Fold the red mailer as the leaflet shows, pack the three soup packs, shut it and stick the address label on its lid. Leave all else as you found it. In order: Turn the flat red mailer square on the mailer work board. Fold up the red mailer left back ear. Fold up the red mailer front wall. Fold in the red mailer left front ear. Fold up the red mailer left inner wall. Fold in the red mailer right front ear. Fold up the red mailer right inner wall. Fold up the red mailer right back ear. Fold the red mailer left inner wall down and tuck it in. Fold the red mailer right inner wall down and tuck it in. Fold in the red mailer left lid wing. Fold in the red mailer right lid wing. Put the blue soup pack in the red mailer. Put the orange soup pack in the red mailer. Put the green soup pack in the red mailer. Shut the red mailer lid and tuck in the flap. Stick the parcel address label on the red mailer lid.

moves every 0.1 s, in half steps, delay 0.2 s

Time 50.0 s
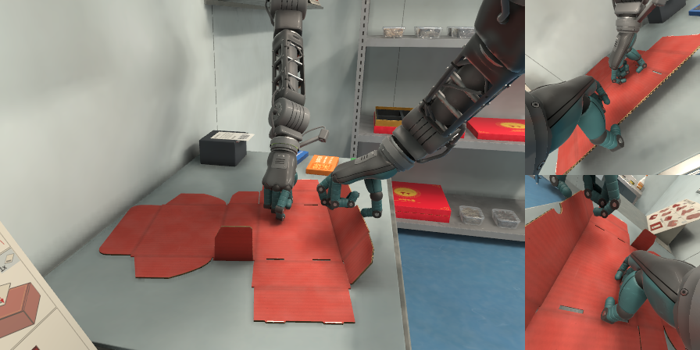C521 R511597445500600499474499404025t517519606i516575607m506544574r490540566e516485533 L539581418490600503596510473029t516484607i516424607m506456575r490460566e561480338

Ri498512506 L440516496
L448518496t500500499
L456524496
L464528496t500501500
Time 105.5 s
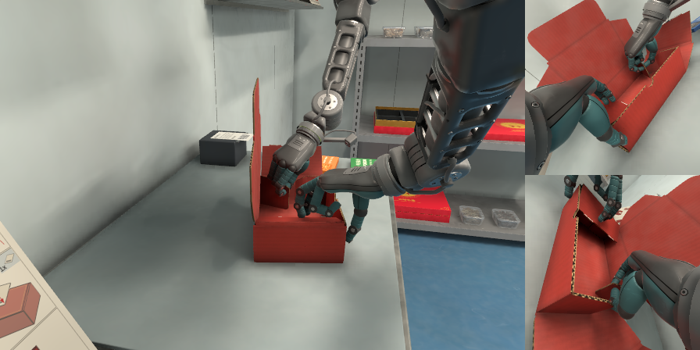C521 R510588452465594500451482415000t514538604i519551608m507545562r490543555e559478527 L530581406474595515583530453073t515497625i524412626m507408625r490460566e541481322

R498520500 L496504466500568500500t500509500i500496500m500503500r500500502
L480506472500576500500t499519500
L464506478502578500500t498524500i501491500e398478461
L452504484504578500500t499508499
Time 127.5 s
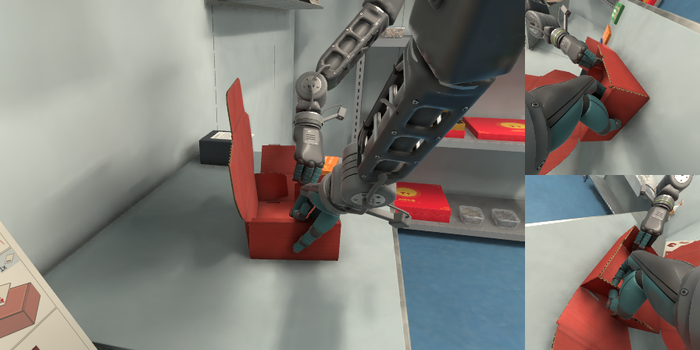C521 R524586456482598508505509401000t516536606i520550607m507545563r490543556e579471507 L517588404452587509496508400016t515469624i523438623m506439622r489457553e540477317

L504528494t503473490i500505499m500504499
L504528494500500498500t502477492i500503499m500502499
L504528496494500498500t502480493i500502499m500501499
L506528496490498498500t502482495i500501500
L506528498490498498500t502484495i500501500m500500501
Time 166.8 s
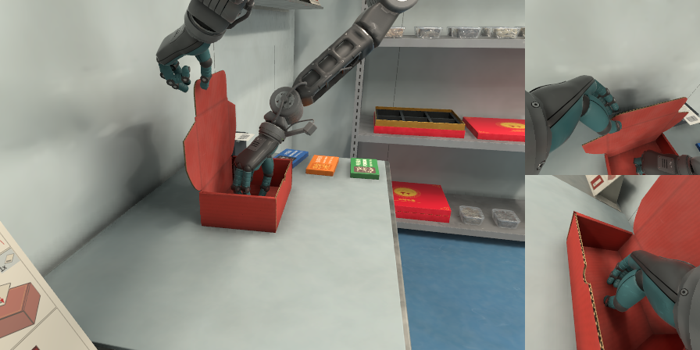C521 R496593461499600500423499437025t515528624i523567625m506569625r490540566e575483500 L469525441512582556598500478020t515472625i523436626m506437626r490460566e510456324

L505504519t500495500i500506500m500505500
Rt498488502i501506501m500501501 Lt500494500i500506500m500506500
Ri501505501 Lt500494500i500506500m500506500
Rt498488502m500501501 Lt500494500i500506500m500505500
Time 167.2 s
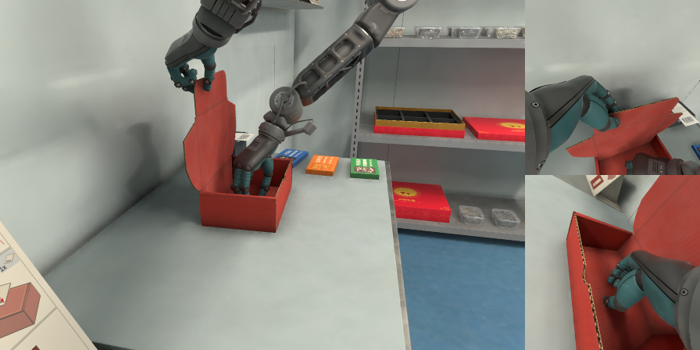C521 R496593461499600500423499437027t515528624i524569626m506569626r490540566e575483500 L470526448512582556598500478007t515465625i524443626m506443626r490460566e512464330

Rt498488502i501504501m500501501 Lt500498499i500502499m500501499
Rt498487502i501503501 L508502498502500510500t501483493i498508496m499507495r500499498
L520504497507500527500t504469484i496515492m499514491r500500497e580500507
Ri500502500m500501500 L530504497508500535500t506460476i495520488m499518488r500500497e618500519
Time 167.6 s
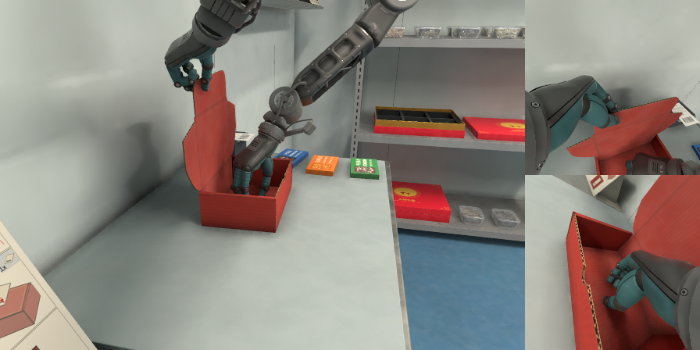C521 R496593461500600500423500437027t516527624i524570626m506568626r490540566e575483500 L470526448512582556598501478000t515463625i524448626m506447626r490460566e512464330

L528504495508500533500t505462478m500518489r500500497e622496530
Rt497487501i500501500 L519506495507500529500r500500497e619494541
Rm499500500 L519508495506500525500t504464479i495522489r500500497
Ri500499500 L521514495503498520500r500500497e570494535
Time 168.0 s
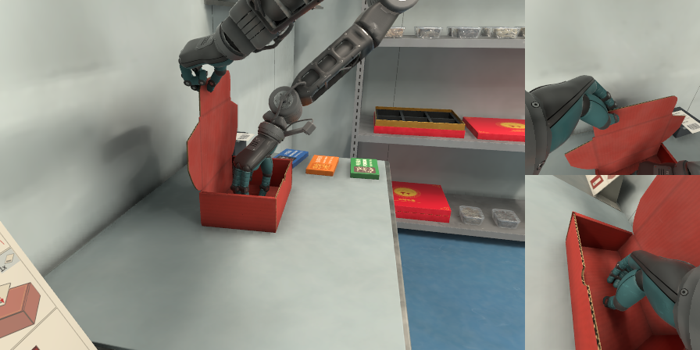C521 R496593461500600500423500437028t516527624i524570626m506568626r490540566e575483499 L474527447493579561595525479000t516459623i523446626m505448624r490460562e532464334

L519514495503498520500e495500495
Rm500499500 L514514497503500522500t503465480i494523488r500499497e453506476
Ri500499501 L514516499505502521500e450510479
Ri500498500m501499500 L516522496506500523500e458514489
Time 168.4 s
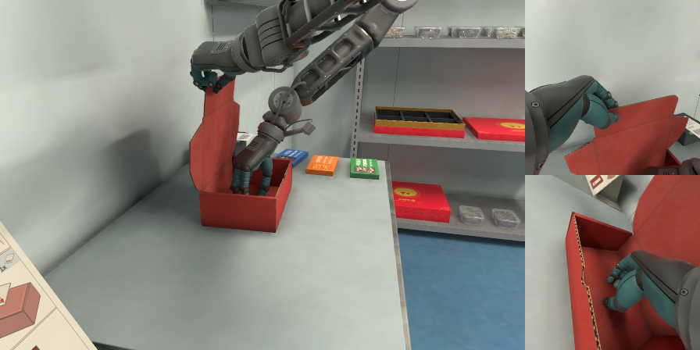C521 R495593461500600500422500437028t515525624i524569626m506568626r490540566e575483499 L477528446479575563589541481000t517458623i525445626m506448624r490460559e546462339

Rt497489502 L519530495506500534500t503465479i495522489r500499499e461522501
Rt497490502 L524538496508500541500
Ri499498500 L524542496508502543500
L522546497508502543500t501470481i494526488r500499499
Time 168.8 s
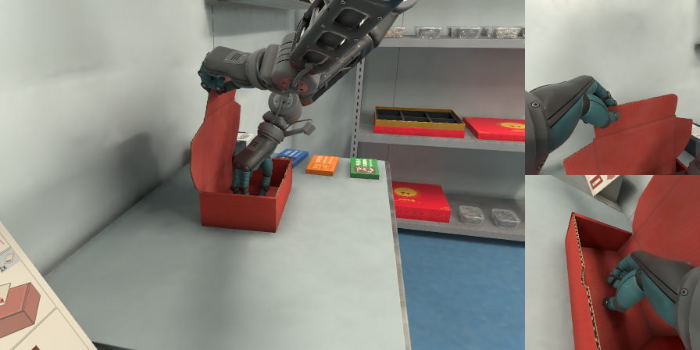C521 R495593461500600500422500437028t515525624i524568626m506567626r490540566e575483499 L480529445463565567578561484000t519454622i524442627m506446625r490458557e537464336

Rt497489501 L516550498506502544500
L513554501506502544500
Rt498490501i500500499 L507552502508500543500
L503548503508500543500
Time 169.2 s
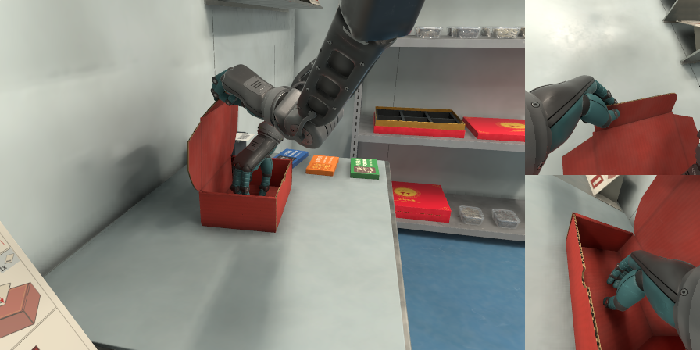C521 R496593461500600500423500437026t514526625i523567626m506567626r490540566e575483499 L483535444444543571552585489000t521452621i525440627m506442627r490457556e532472342

L499544502508500541500
L495542503508500541500t503467480i494523490m498525486
L493540504507502539500
L493532504506502532500
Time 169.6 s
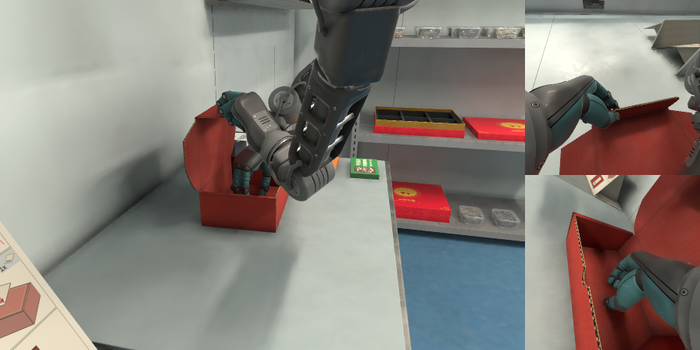C521 R496593461500600500423500437026t515526624i523567625m507567626r490540566e575483498 L483542444434517573521598497000t518455622i525444626m506441627r490457556e527483358

Lt504465478i495521490
Rt498490501 L499510502499500502500
L500508502
Rm499500499
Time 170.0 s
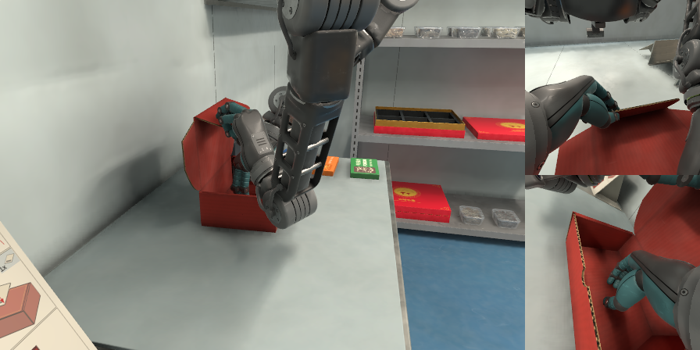C521 R496593461500600500423501437026t515526624i523567625m507567625r490540566e575483498 L482545445432500574501600501000t518456623i524444626m507440627r490457556e520490375

L499508502
Rt499490502 L500504502495500489500t503477488i498513495m499517492
Rm500501501 L502492501492500475500t500496498i500502499m500503499
L508480498490502459500t500502500i499498500m499499500
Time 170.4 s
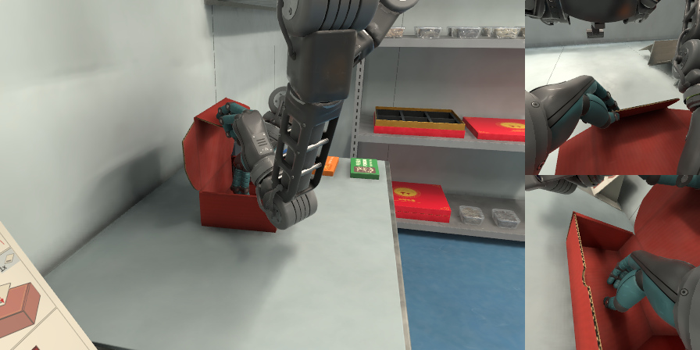C521 R496593461500600500423501437026t515526624i523567625m506567625r490540566e575483499 L482545445432500573501600501000t517456623i524444626m507440627r490457556e519490376

L509470496490502449500t500504500i499497500m499497500e540452392
L506462482489500445500t500508500i500492499m499494499r500501502
Rm501499500 L502456456488500443500t499517501i500486498m499488498r500501505
L496458431488502449500t498515501i500487498m499489497r500501505
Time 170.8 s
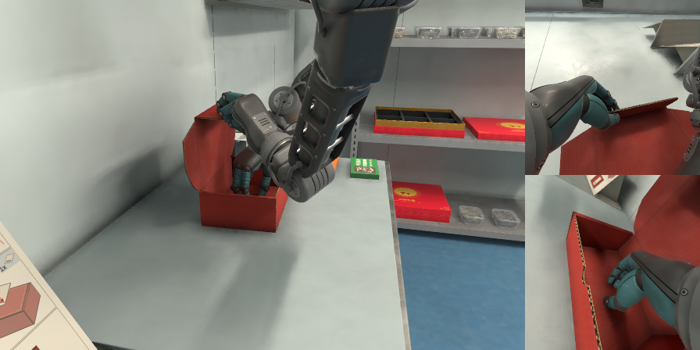C521 R496593461500600500423501437025t515527624i523567625m506568625r490540566e575483499 L484541444436525573530595494006t518459623i524440627m507437628r490457556e527483359

L482472410490506467500t498510501i499493499m500497499r500501506
L468498403489522488500i500501500m500502500r500501505
L457528407483552506500i500504501r500501504
L447548418476580518500m500502500
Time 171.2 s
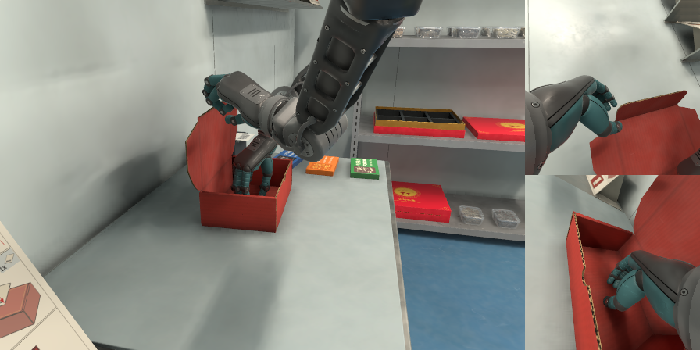C521 R496593461500600500423500437025t515527624i523567625m507567625r490540566e575483499 L482535428451549572557581484033t516475624i524427625m506428625r490459563e529466335

Rt499488501 L445560427471592525500
L445566435469594526500r500500501
L440568449470592522500
L431566471476580518500
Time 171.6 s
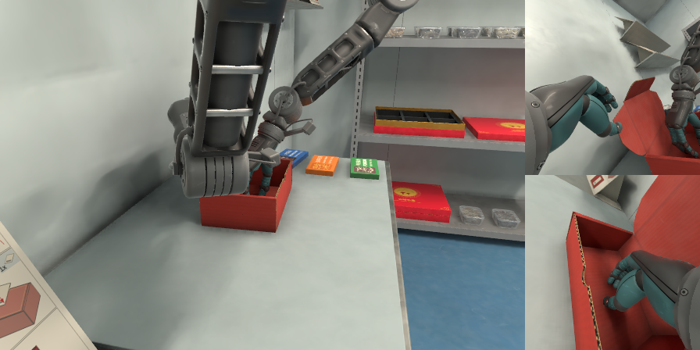C521 R496593461500600501423501437025t515527624i523567625m507567625r490540566e575483499 L473546411488559580523580444030t515475624i524430626m506430625r490460565e504459326

Rm500501500 L421562513486554510500
Rt499490502i501501501 L427556548493532504500
Rm499502500 L459546568498518500500
L496534567
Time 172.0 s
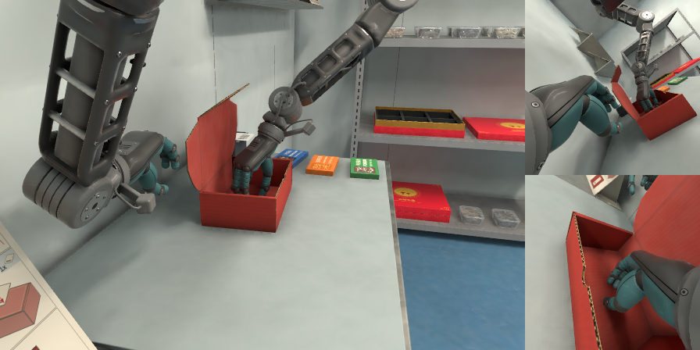C521 R496593461500600500423500437026t515526624i523567625m507567625r490540566e575483499 L458560408517570569483571432030t515475624i524431626m506430625r490460566e483466339

L525524554498500500500
Rm500499500 L539516534498494500500
Rt498490501i500501500 L544508510500488500500
L542502494500484500500
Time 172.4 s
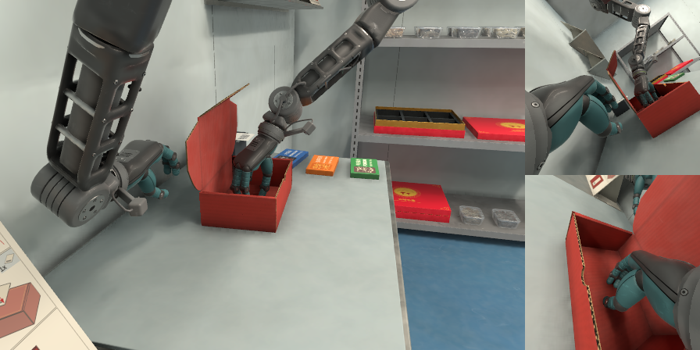C521 R496593461500600500422500437026t516526624i524567625m506568625r490540566e575483499 L458567420520571568479571432030t515475624i524431626m506430625r490460566e478474353

L541500490500482500500
Rt498491502 L542500496500480500500
L544502502500478500500
L543500508502478500500
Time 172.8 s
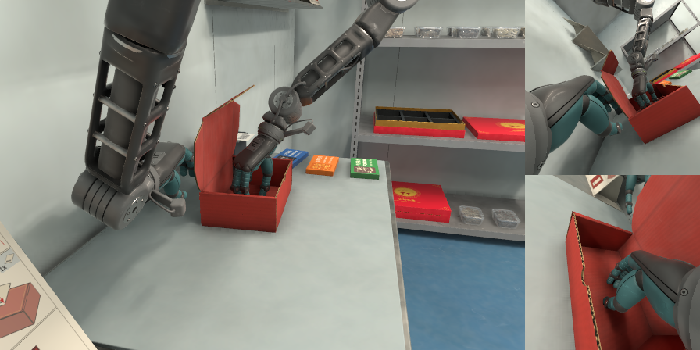C521 R496593461500600500423500437026t515526624i524567625m506567625r490540566e575483499 L466567420512571570488571430030t515475624i524431626m506430625r490460566e485473346

Rt498492502 L543500514502478500500i501498500
L542502523500476500500i501496500e540500486
L543502533500474502500
Rt498491501i499501500 L541500544502470501500i501494501
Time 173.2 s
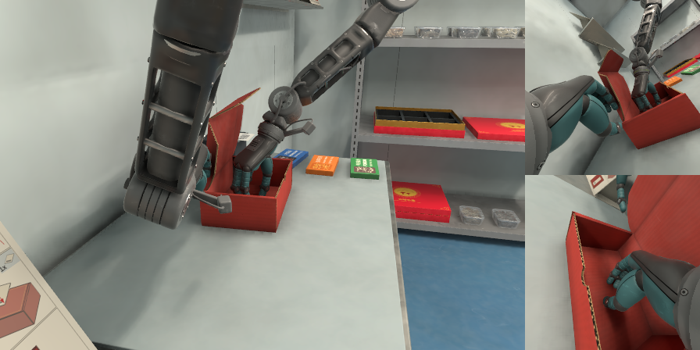C521 R496593461500600500423500437026t515527624i524567625m506567625r490540566e575483499 L474567421500571571500571429028t515475624i523435625m506430625r490460566e495472341

L535500551502460500500i501494501
L526500556502452500500i501493501
Ri500501501 L518500557502448501500i501494501
L508500558500446502500i501497501
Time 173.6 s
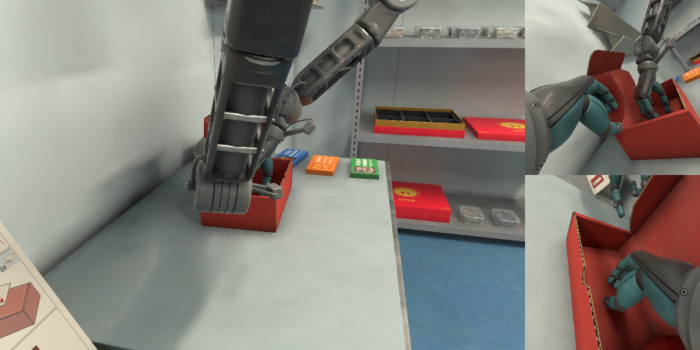C521 R496593461500600500423501437026t514526624i523567625m506567625r490540566e575483499 L480567429482571568518571432029t515475624i524431625m506432625r490460566e507473340

L498500552500446500500i500501500m501497501
Rt499492502 L488500544500452500500i500503500m501496501
L479502534500470500500i499504499
Rt500492502i501502500 L479500517498492500500m500496501
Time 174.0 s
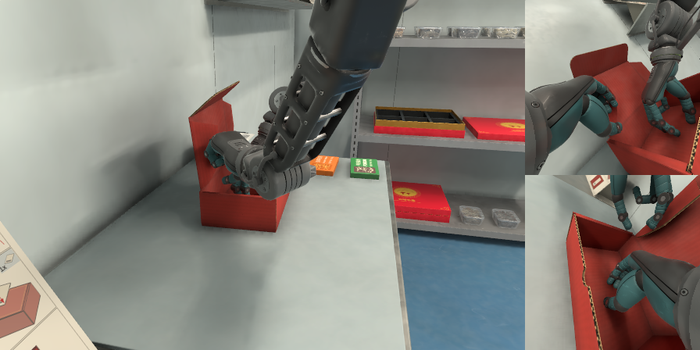C521 R496593461500600500423500437026t514526624i523567626m506567625r490540566e575483499 L480567439458570557543571444030t515475624i524428626m506433625r490460566e527478349

L502500489498512500500i500501500m500496501
L526500465500532500500
L529500448500550502500m500497501
L519500442500558500500
